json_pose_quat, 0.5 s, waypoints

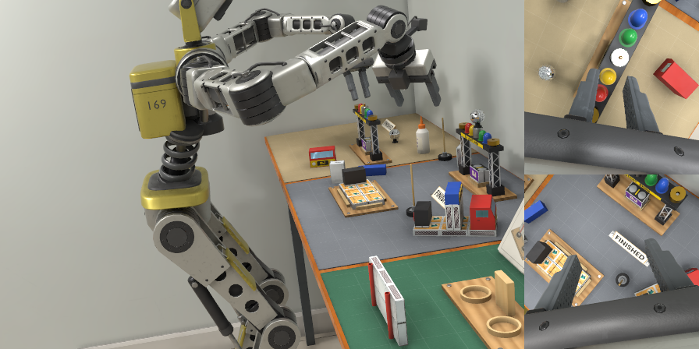R 485 -333 245, 37 44 -82, 77 -64 0, 71. L 479 179 171, 9 -34 -94, -97 -26 0, 28. Base. Camera 73 -1685 542, 5 96 -29, 99 -9 -14
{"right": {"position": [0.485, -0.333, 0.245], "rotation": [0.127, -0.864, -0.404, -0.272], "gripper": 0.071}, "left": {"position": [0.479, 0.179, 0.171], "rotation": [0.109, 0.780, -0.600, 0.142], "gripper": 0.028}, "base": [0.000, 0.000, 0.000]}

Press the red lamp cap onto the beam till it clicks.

{"right": {"position": [0.486, -0.333, 0.245]}, "left": {"position": [0.482, 0.200, 0.163], "rotation": [0.008, 0.792, -0.610, 0.013], "gripper": 0.000}}
